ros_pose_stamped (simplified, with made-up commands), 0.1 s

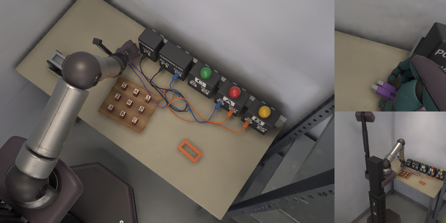R 640 151 19, 6 37 -93, 99 -16 0, 24, tips 15 20 124, 15 74 125, 6 43 74, -10 40 66, -22 39 60. Camera 183 -386 1461, 24 16 -96, 58 -81 0
pose: {position: {x: 0.6397, y: 0.1512, z: 0.0193}, orientation: {x: -0.747, y: -0.636, z: -0.145, w: 0.125}}
gripper: {position: 0.0239}
thumb: {thumb_x: 0.0146, thumb_y: 0.0199, thumb_z: 0.1243}
index: {index_x: 0.0152, index_y: 0.0741, index_z: 0.1254}
middle: {middle_x: 0.0063, middle_y: 0.0434, middle_z: 0.0740}
ring: {ring_x: -0.0099, ring_y: 0.0401, ring_z: 0.0661}
little: {little_x: -0.0216, little_y: 0.0391, little_z: 0.0598}

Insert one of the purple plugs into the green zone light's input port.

pose: {position: {x: 0.6398, y: 0.1514, z: 0.0144}, orientation: {x: -0.747, y: -0.636, z: -0.146, w: 0.124}}
thumb: {thumb_x: 0.0147, thumb_y: 0.0196, thumb_z: 0.1243}
index: {index_x: 0.0152, index_y: 0.0741, index_z: 0.1253}
middle: {middle_x: 0.0066, middle_y: 0.0435, middle_z: 0.0733}
ring: {ring_x: -0.0099, ring_y: 0.0400, ring_z: 0.0661}
little: {little_x: -0.0217, little_y: 0.0394, little_z: 0.0593}
